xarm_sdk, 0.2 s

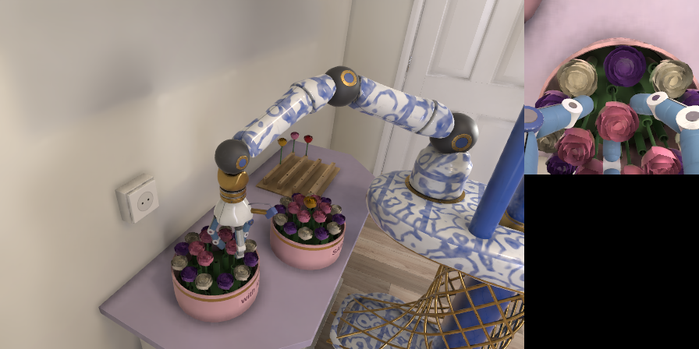R 453 448 143, -1 1 -100, 14 99 1, 42, tips 0 -28 146, 26 14 147, -25 15 146. Base. Camera 90 952 725, 43 -74 -52, -86 -51 3
arm.set_servo_cartesian([452.6, 448.1, 143.3, 179.7, -0.4, 172.2])
arm.set_gripper_position(249)
arm.move_thumb(0.0, -28.2, 146.2)
arm.move_index(25.5, 13.6, 146.6)
arm.move_middle(-25.3, 14.7, 146.4)
base.move(0.0, 0.0, 0.0)

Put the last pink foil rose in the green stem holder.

arm.set_servo_cartesian([455.0, 439.1, 168.2, 179.7, -0.4, 172.0])
arm.set_gripper_position(257)
arm.move_thumb(0.0, -28.6, 146.2)
arm.move_index(26.0, 14.6, 146.6)
arm.move_middle(-25.7, 14.8, 146.4)
base.move(0.0, 0.1, 0.0)
